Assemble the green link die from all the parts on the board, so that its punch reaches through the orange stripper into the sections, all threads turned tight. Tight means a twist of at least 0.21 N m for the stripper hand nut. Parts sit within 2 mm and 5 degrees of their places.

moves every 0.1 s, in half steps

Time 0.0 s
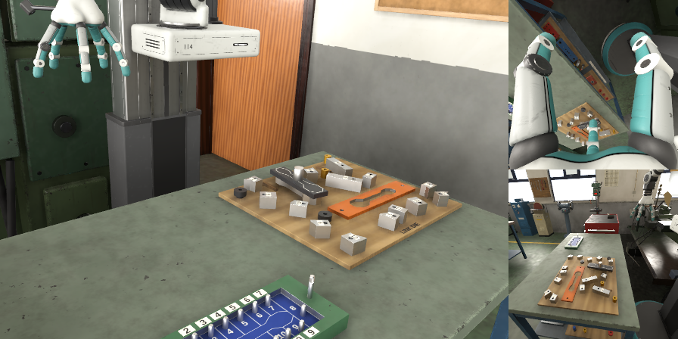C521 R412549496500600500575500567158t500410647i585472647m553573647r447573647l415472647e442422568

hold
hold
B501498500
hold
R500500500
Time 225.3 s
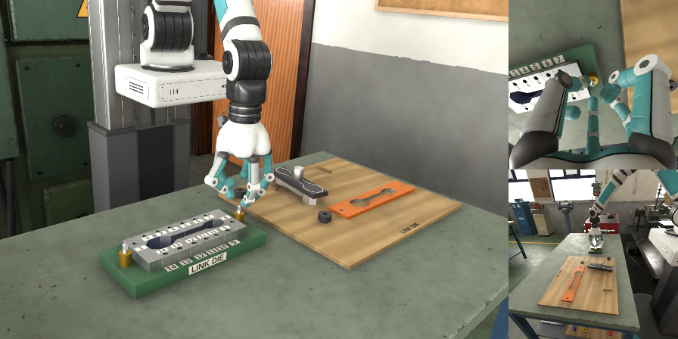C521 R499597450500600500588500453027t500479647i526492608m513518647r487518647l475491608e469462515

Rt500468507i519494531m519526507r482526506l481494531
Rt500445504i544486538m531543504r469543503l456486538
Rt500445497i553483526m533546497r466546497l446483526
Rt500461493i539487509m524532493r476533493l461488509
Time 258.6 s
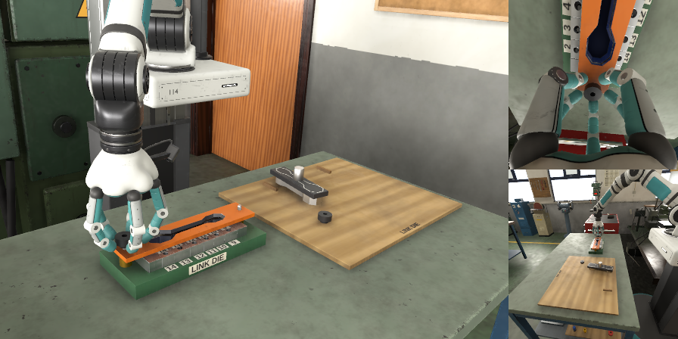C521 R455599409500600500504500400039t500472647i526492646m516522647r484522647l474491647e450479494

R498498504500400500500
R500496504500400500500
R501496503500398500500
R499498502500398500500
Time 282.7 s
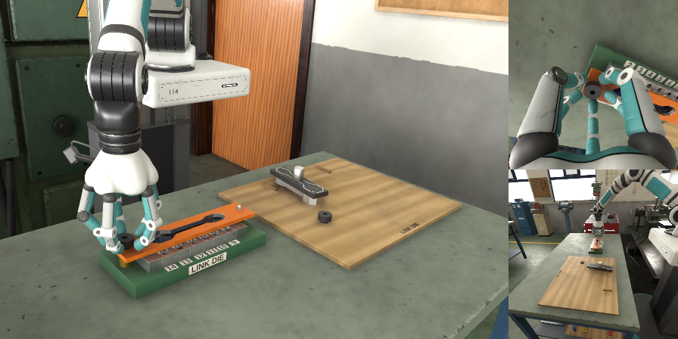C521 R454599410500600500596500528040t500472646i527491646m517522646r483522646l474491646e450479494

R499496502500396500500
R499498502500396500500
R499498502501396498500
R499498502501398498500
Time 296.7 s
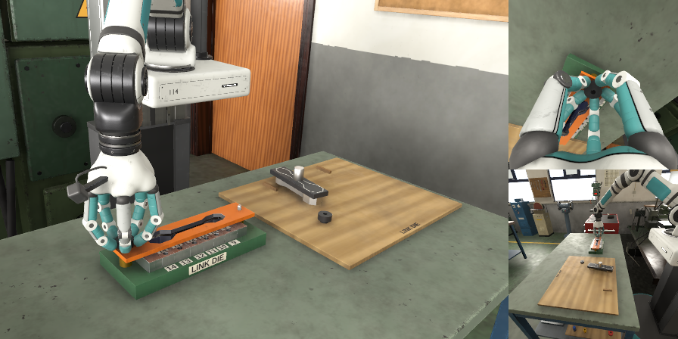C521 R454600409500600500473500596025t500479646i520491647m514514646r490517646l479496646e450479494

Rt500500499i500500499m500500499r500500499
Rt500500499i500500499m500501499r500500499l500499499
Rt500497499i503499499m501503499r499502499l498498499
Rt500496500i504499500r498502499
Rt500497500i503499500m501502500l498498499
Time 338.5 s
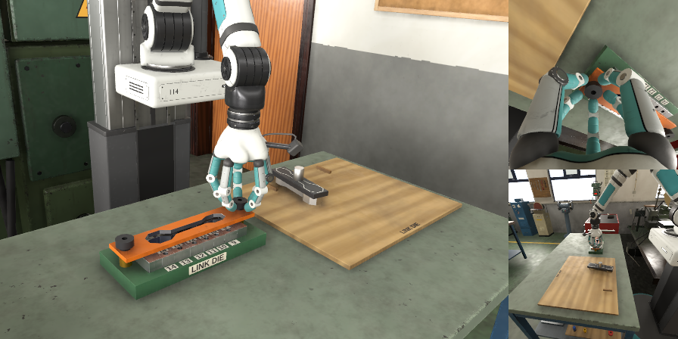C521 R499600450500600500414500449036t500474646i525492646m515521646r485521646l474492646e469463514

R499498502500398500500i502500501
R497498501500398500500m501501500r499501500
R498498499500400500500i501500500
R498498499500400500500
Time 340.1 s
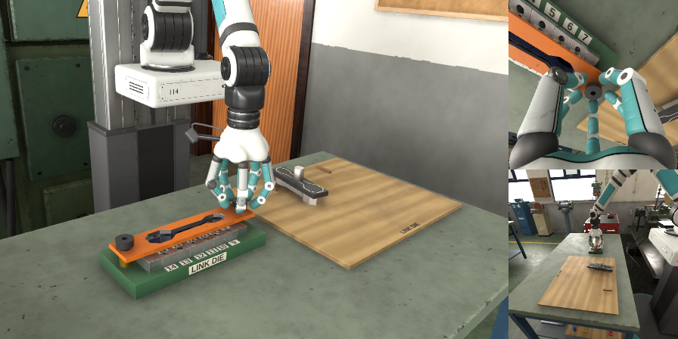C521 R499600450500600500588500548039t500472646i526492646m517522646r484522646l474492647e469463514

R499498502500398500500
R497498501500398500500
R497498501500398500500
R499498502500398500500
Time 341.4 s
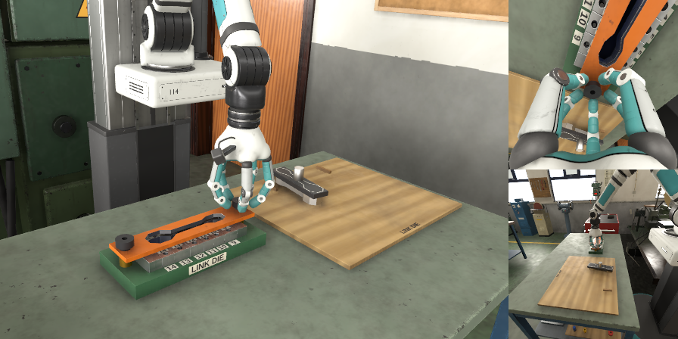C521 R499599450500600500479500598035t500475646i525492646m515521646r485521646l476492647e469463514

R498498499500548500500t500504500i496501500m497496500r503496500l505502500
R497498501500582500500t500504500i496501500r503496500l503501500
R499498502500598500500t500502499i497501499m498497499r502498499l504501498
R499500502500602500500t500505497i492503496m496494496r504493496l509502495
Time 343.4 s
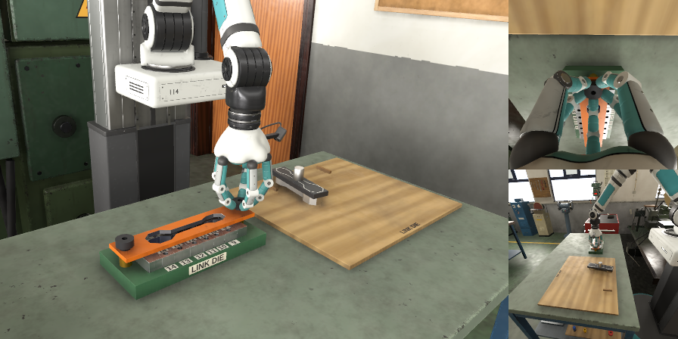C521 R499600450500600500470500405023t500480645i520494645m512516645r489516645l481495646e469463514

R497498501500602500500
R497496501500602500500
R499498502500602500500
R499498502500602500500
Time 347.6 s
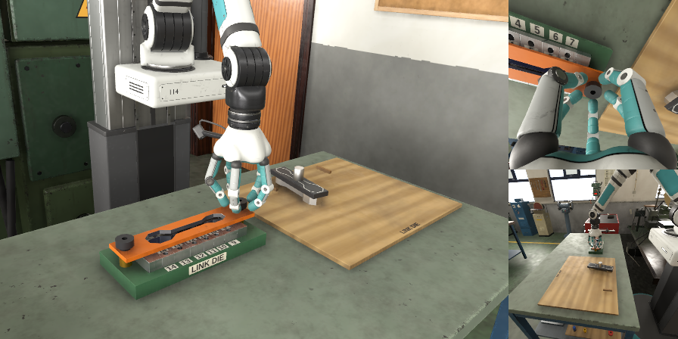C521 R499600450500600500598500521040t500472647i526492647m516523646r484522647l474492647e469463514

R499498502500398500500
R497498501500398500500
R497498501500400500500
R499498502500400500500
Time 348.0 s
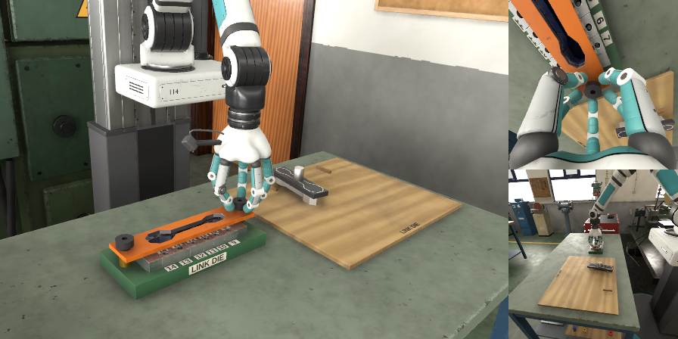C521 R499600450500600500555500583040t500472647i526492647m516523646r484522647l474492647e469463514

R499498502500398500500
R497498501498398499500
R497498501498410499500
R499498502500450500500
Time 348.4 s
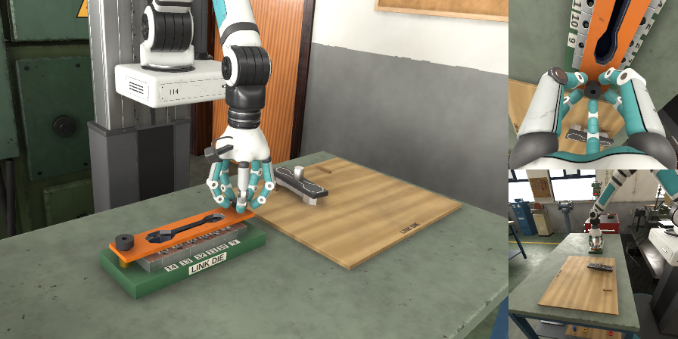C521 R499599450500600500484500599040t500472647i526492647m516523646r484522647l474492647e469463514

hold
R498498499500498500500
R497498501
hold
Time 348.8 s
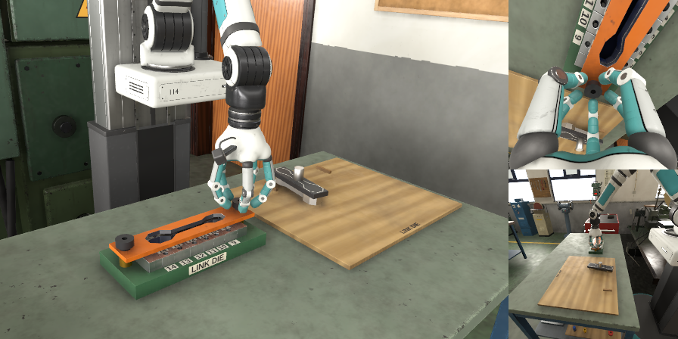C521 R499599450500600500478500597040t500472647i526492647m516523646r484522647l474492647e469463514

Rt500502500i498501500m499498500r502498500l503501500
R500498500500502500500t500506500i495501500m497496500r503496500l505501500
R500498500500504500500t500509500m495493500r503496500l505502500
R497500501500506500500t500505500i495501500m497496500r503496500l505502500
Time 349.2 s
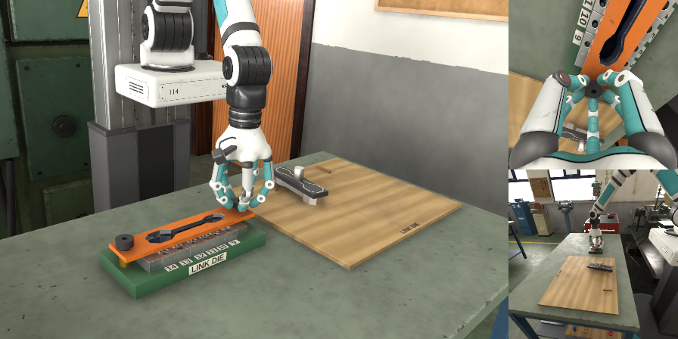C521 R500599450500600500480500598029t500478647i522493647m513518647r486519647l478493647e469463514

R497500501500520500500t500505500i495502500m497496500r503496500l505502500
R497498503500558500500t500499500i495502500m500499500r503496500l505501500
R498498504500590500500t500508496i491503495m494492495r506492495l509503495
R499500502500602500500t500517490i480508486m487482486r513482486l521506486
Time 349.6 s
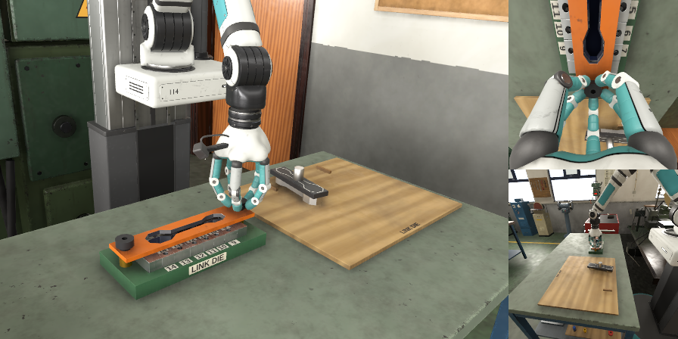C521 R499600450500600500529500596024t500479647i519492647m512516646r489516647l481494647e469463514

R499500502500604500500t500525484i471512477m481475478r518474477l530509476
R499496502500606500500i470512477m482475478r518474477l531509476
R499496502500606500500t500524485i471513478l531508477
R498496504500606500500
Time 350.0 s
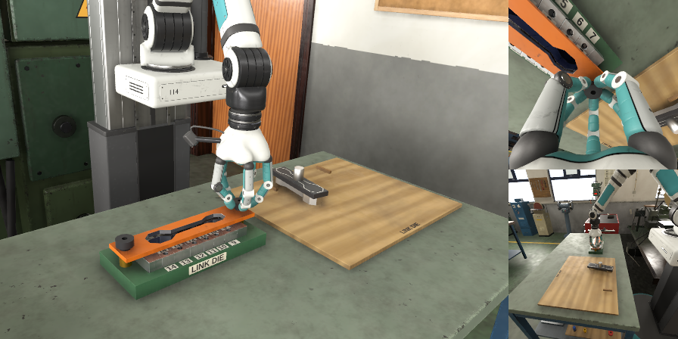C521 R499600450500600500589500546022t500481646i518492645m511515645r490516646l482496645e469464514

R498496504500604500500r517473478l531507478
R498496504500604500500
R498496504500606500500
R498496504500606500500
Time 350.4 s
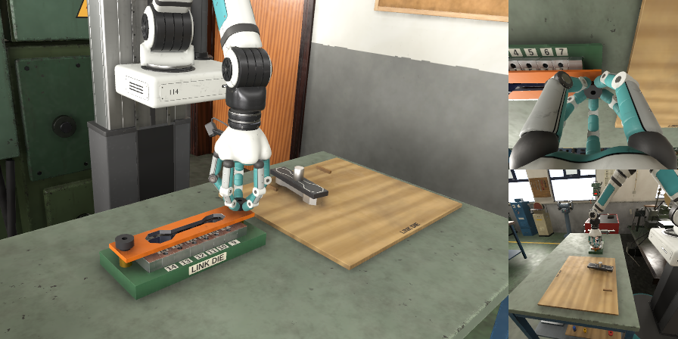C521 R499600450500600500595500468022t500481646i518492645m511515645r489516646l482496646e469463514

R498496504500604500500i472514478m482476479r517473477l531506477
R498496504500604500500
R498496504500606500500
R498496504501606498500
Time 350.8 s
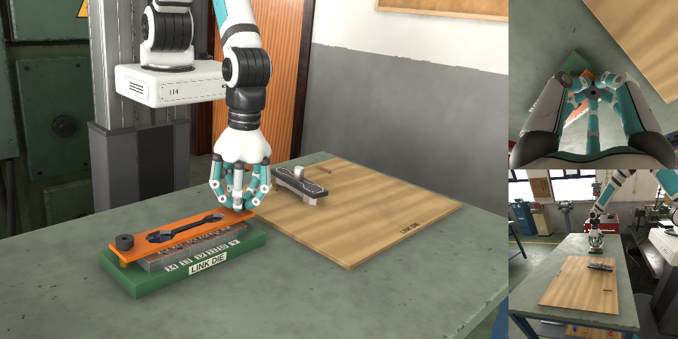C521 R499600450500600500543500410022t500481646i518493645m511515645r488516646l482495646e469463514

R498496504501604498500
R499496502500604500500
R501496503500606500500i472515478l531505478
R501496503500596500500
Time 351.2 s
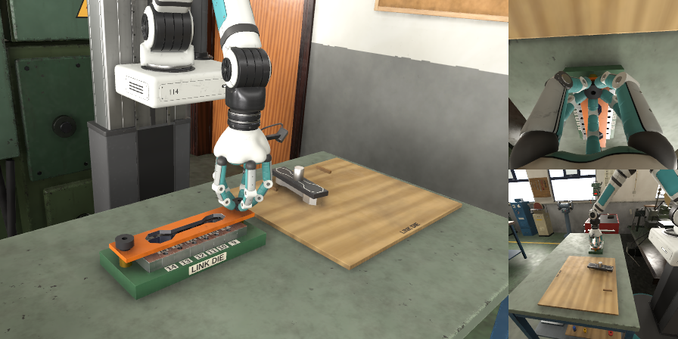C521 R499600450500600500466500406022t500481646i518493645m511515645r488515646l482495646e469464514

R499496502500574500500
R499496502500556500500
R499496502500548500500
R499496502500548500500
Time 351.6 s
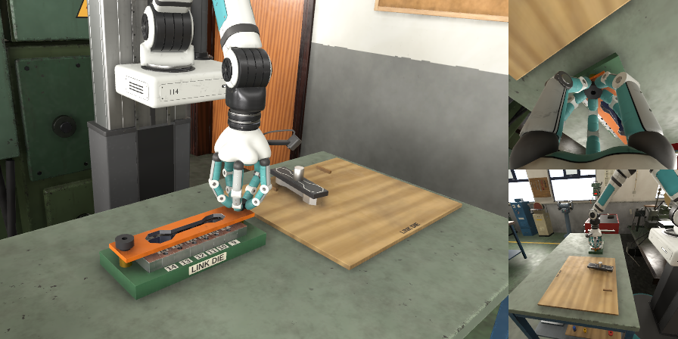C521 R499600450500600500429500429022t500481646i518493645m510515645r488515646l482495646e469464514

R499496502500548500500
R499496502500548500500
R499496502498548499500m483475480
R499496502498542499500
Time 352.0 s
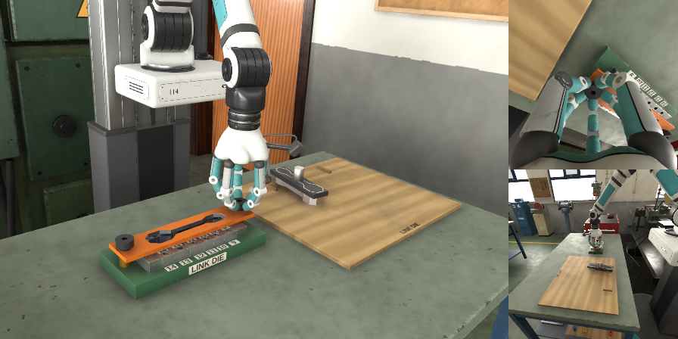C521 R499600450500600500409500460022t500481646i518493645m511515645r488515646l482495646e469464514

R499496502500530500500t500519489i477514483m487479485r515477482l527503483
R499496502500520500500t500516491i481513486m489482488r513480485l523502486
R499496502500516500500
R499496502500516500500i480513486
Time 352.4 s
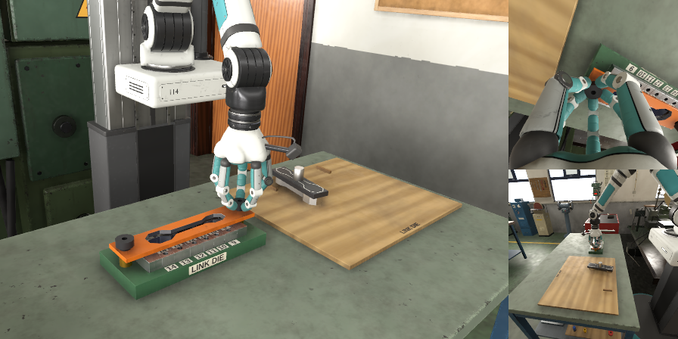C521 R499600450500600500403500475023t500481646i519493646m511515645r488516646l482495646e470464514

R499496502501516498500t500519489i477514483m486479485r515477482l526503483
R499496502501520498500t500521487i474514480m485477482r516475479l529504480
R499496502500534500500t500523485i471515477m483474479r518473476l531505477
R499496502500540500500
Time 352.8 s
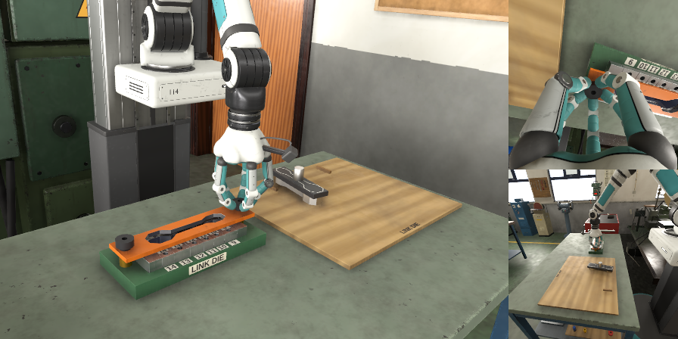C521 R499600450500600500400500495022t500481646i518493645m511515645r488515646l483495645e469464514

R499496502500530500500t500519489i476514483m486479485r515477482l526503483
R499496502500520500500i477514483r514478483l526502484
R499496502500516500500t500521487i474515480m484477482r516475480l528503481
R499496502500516500500t500523485i471516476m482475479r518473476l531504477
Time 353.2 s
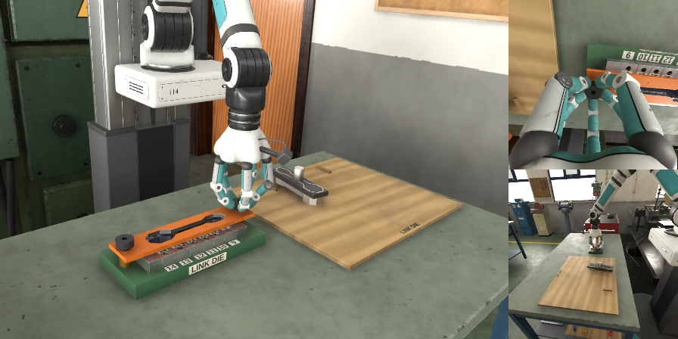C521 R499600450500600500401500511022t500481646i518493645m511515645r488515646l482495645e469464514

R499496502500516500500i471516477
R499496502500522500500r518473477l531504478
R499496502500534500500
R499496502500544500500
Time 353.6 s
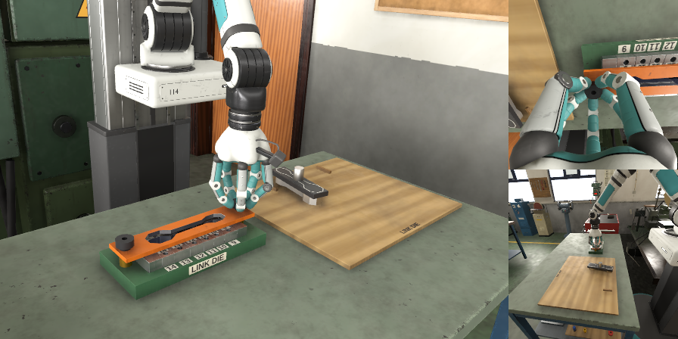C521 R499600450500600500405500532022t500481645i518493645m512515645r489515645l483495645e470464514

R499496502500548500500
R499496502500544500500
R499494502501532498500
R499494502499520497500i472518476l531501478
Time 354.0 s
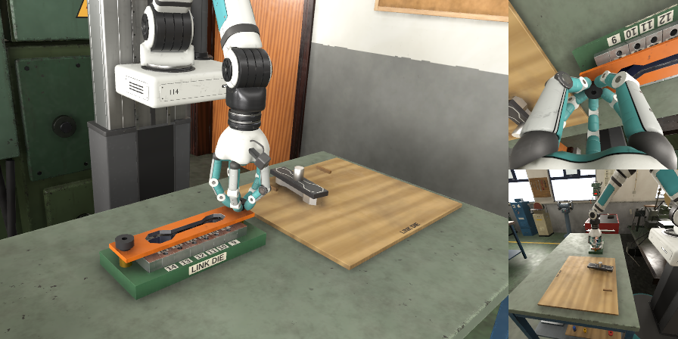C521 R499600450500600500418500557022t500481645i518492645m513514645r489515645l483496645e470464514

R497496501498516499500
R497496501500518500500
R499494502500518500500
R499498502500492500500i472520476m479477479l531499478
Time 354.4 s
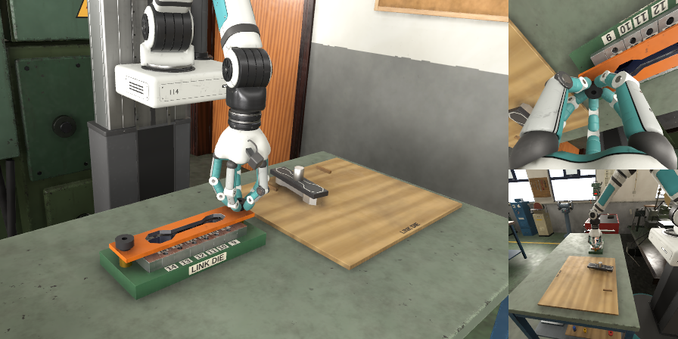C521 R499600450500600500423500564022t500481645i518492645m513514645r490515645l483496645e470463514

hold
hold
hold
hold
R497498501501512498500
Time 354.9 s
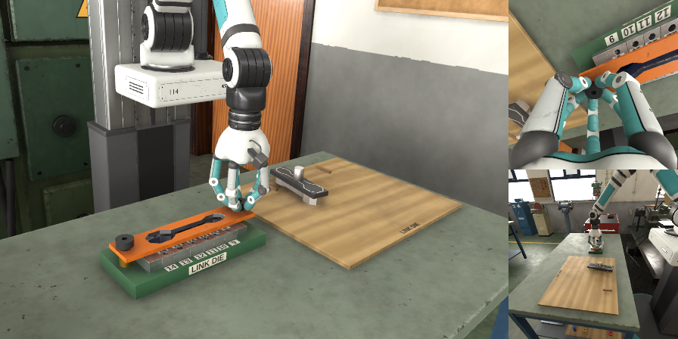C521 R499600450500600500420500560022t500481645i518493645m512515645r489515645l483495645e470464514

R497498501501522498500
R497498501500524500500
R499498502500522500500t500523486i472521476l531499479
R499498502500516500500
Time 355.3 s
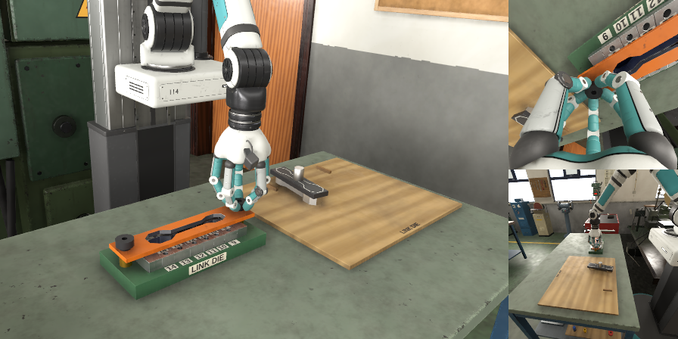C521 R500600450500600500430500572022t500481645i518492646m513515645r489515645l483496645e470464514

hold
Ri472521475m479477479r517474477l532498478
hold
R497498501t500517490i475515482m483482486r513479484l524502485
Rt500506497i492506496m494493496r505492496l509500496
Rt500499500i500501500m500500501r500500501l500499500
Ri501500500m500501500r499500500l500499500
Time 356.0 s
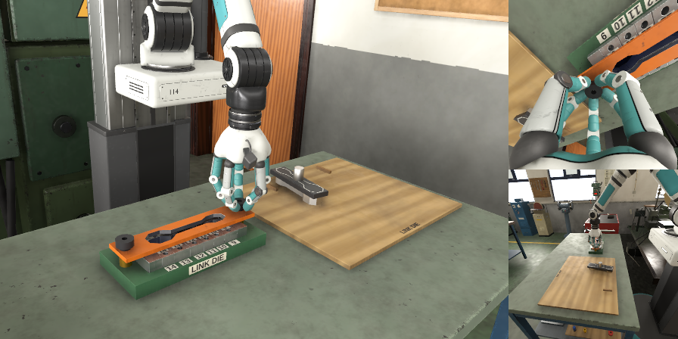C521 R499600450500600500432500573025t500479646i520491646m514515646r489516646l481496646e470464514

Rm500501499r499500499l500499499
Rt500500499i501501499m500501499r500500499l500499499
Rt500498499i503501499m501502499r499502499l498498499
Rt500496500i504500500m502503500r498503500l497498500
Rt500496500i504500500l497498500
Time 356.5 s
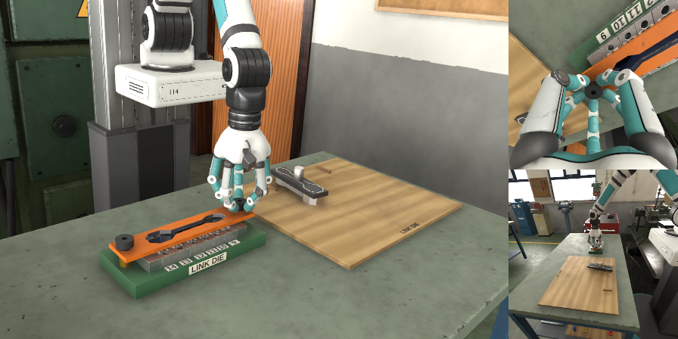C521 R499600450500600500432500573031t500476646i523491646m515518645r487519645l479494645e470464514

Ri502500500l497499500
Rt500499501m500502501r498502501l497499501
Rt500499501i501501501m500502501l497499501
Rm500502501l498499501
Rt500499500r499501500
Rm500501500
R499496502t500501500l500499500
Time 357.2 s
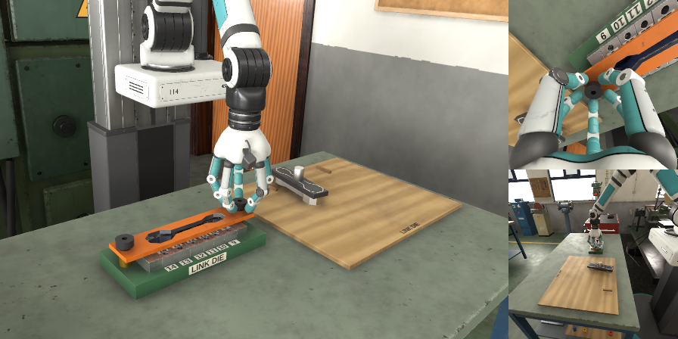C521 R499600450500600500432500573037t500473646i525491647m516521647r484521646l475492646e470464514

R499490502t500501500
R499480502
R500466504498498499500
R505454513500494500500
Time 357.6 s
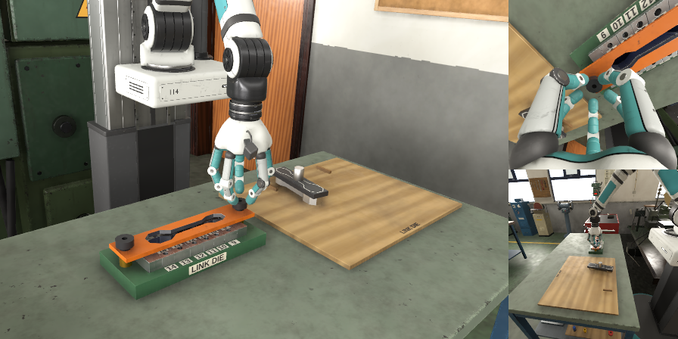C521 R500595450500600499431501572036t500474646i525492647m516521647r484521646l475492646e469461516

R519456532500482500500
R533464551500464500500
R540476564500440500500
R545486569500420500500
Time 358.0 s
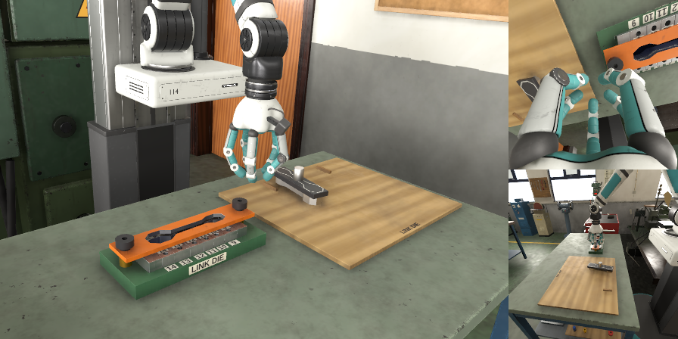C521 R508588462500600499410500544036t500474646i525492647m516521647r484521646l475492646e469456525

R544494570500412500500
R543496568503410499500
R542498565503408499500
R542500565500408500500
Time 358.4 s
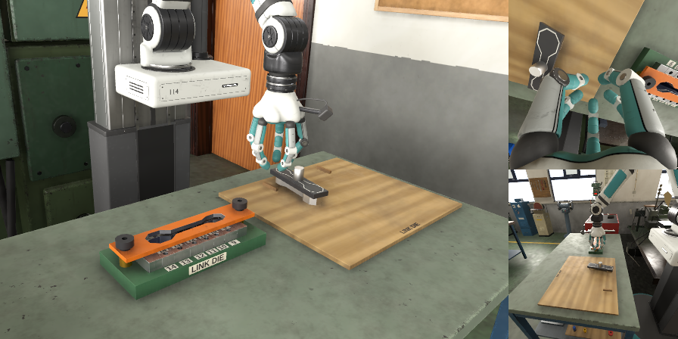C521 R518588477500600500403500476036t500474646i525492647m516521647r484521646l475492646e471453532

R541500567500408500500
R543500568500410500500
R545504569501418498500
R544512570503428499500
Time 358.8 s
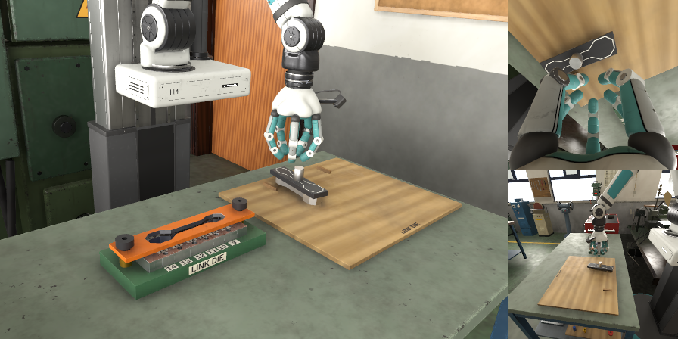C521 R528589492500600499438499421036t500474646i525492647m516521647r484521646l475492646e475452538

R536520558502450501500
R526526541500474500500
R510524522501490498500
R501518507
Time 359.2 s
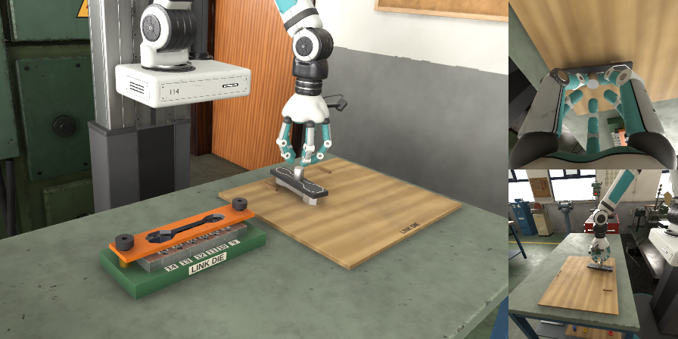C521 R533594500500600499454499411036t500474646i525492647m516521647r484521646l475492646e480454540

R496510500
hold
hold
R498498499
R498500499
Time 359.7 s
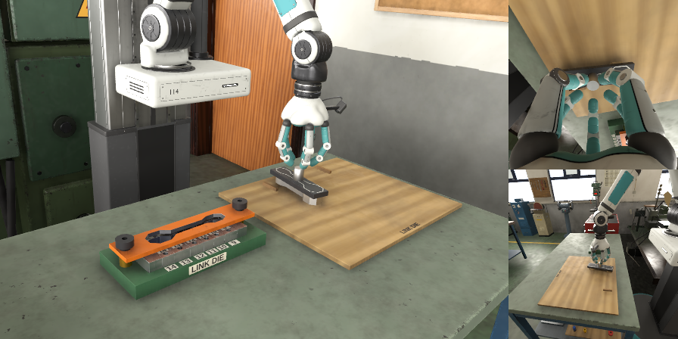C521 R533595500500600500454500411036t500474646i525492647m516521647r484521646l475492646e481454539

R496508500
R495516502500498500500
R495522502
R496526500
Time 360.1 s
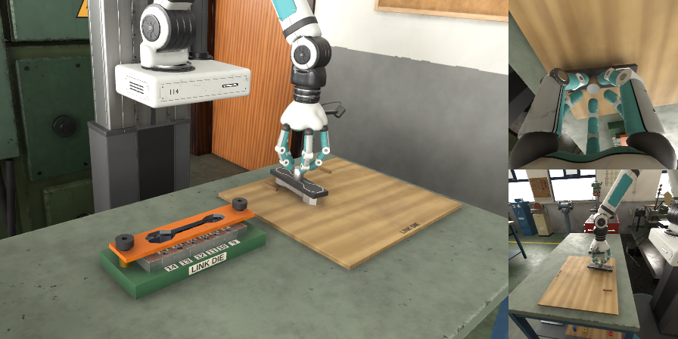C521 R533599500500600500455500411036t500474646i525492647m516521647r484521646l475492646e482456538

R496522500
R498516499
hold
R497500501
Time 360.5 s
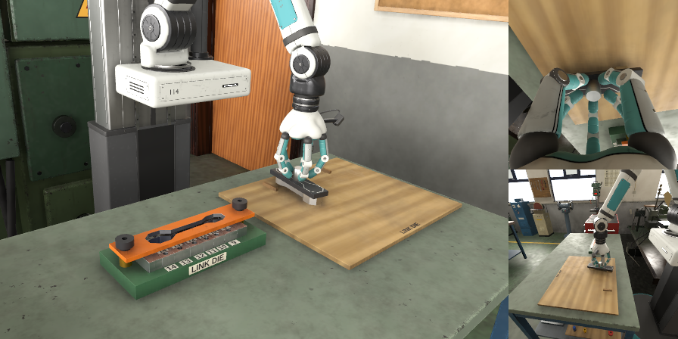C521 R533603500500600500455500411036t500474646i525492647m516521647r484521646l475492646e485458536

hold
hold
Rt500501500i498501500m499499500r501499500l501500500
Rt500505500i495502500m497496500r503496500l504502500
Rr505494500l507503500
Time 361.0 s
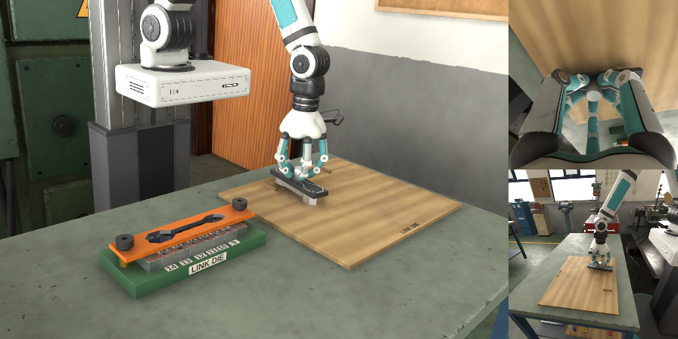C521 R533603500500600500455500411032t500477646i523493647m515520647r486520646l477492646e485458536

Rt500505500i495502500m497496500r503496500l504502500
Rt500505500i495502500m497496500r503496500l505501500
Ri495501500m497496500r502497500l504501500
Rt500504498i493502497m495494497r504494497l507502497
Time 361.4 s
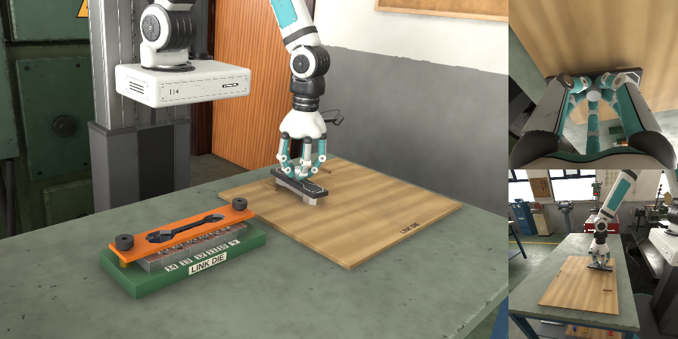C521 R533603500500600500455500411022t500481647i518494647m512516647r489516647l482494647e485458536

Rt500510494i484505490m490487491r510487491l515505491
Rt500512492i482506488m489485489r511485489l517505489
Rt500511494i484506490m490486490r510486490l515505491
Rt500512493i482506489m489485489r511485489l517505490
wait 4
R496494498
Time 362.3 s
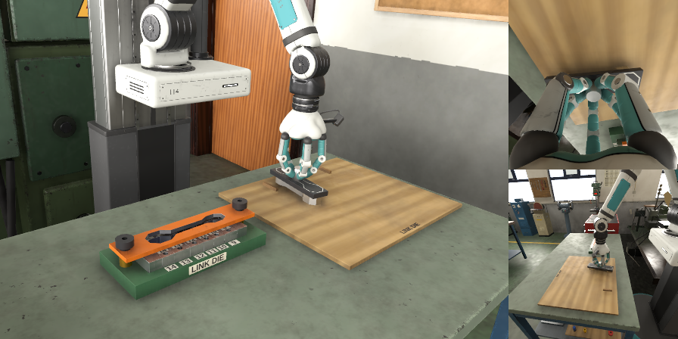C521 R533603500500600500455500411019t500483645i517494646m511515646r489514646l484494645e485458536

hold
Rt500514492i480507487m489483487r512484487l518506488
Rt500516491i478508485m487481486r514482486l521507487
Rt500517489i475509482m486479483r516480483l523508484
Rt500518489i474509481m485478482r516479482l524508483
R498486499
R498474499
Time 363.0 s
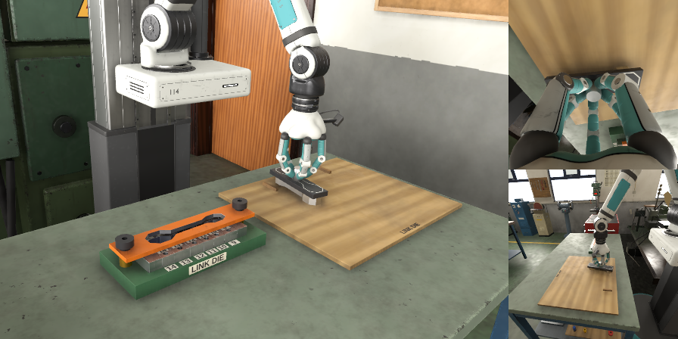C521 R533603500500600500455500411019t500483645i517494646m511514646r490514645l484495645e484457536

R495454496501502498500
R489438491501506498500
R476420475500514500500
R464418457500524500500
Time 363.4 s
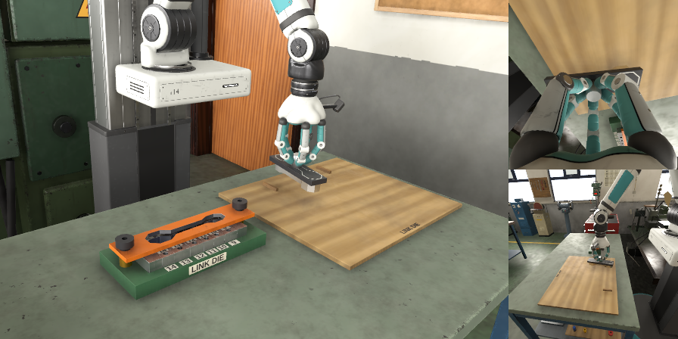C521 R530592497500600500450501414019t500483645i517494646m511514646r490514645l484495645e477453540

R447432435498538499500
R434450419500550500500
R427466409500560500500
R424478406499564502500
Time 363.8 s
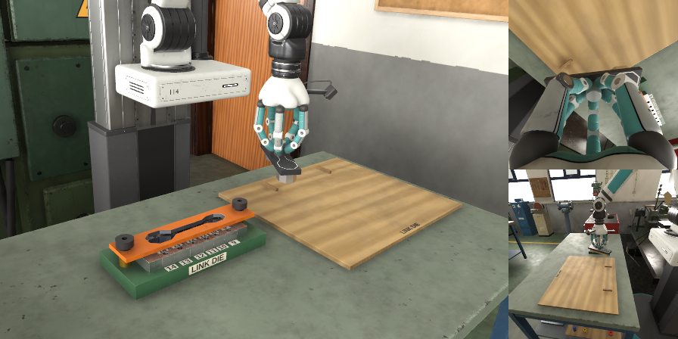C521 R517582481501600501422501437019t500483645i517494646m511514646r490514645l484495645e468450538

R424488408499562502500
R424490408497562501500
R424492408497562501500
R424492408500560500500
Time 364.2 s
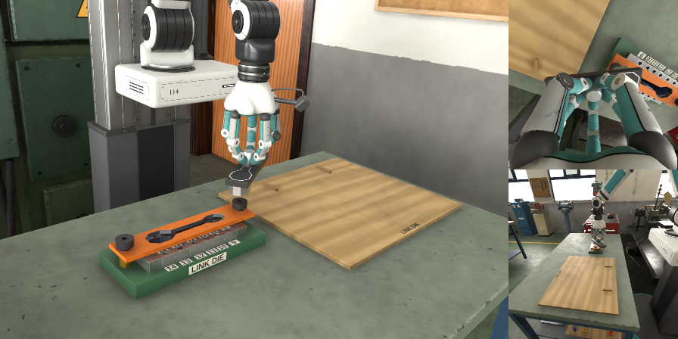C521 R501581460500600500402501480019t500483645i517494646m511514646r490514645l484495645e464453529

R424494406500558500500
R425496408497554501500i475510482l524507484
R429502416497542501500
R437506426499532502500
